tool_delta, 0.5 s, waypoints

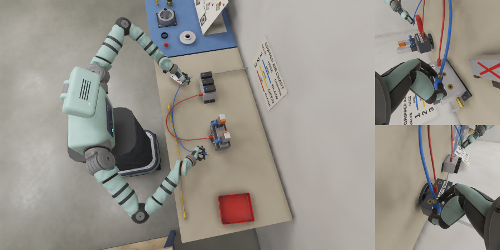R 105 1135 204, 80 61 -2, 2 0 100, 5, tips 15 26 90, 15 49 92, 6 38 53. L 14 1136 701, 73 62 28, -37 1 93, 5, tips 15 -26 90, 16 -50 92, 6 -37 53. Base. Camera 1227, 0 95 32, 100 0 0

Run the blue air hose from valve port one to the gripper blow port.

R495538506482499486495t500506498i501493497m500500500 L491504513516499514495t500496498i501506497m500500501 B500500500
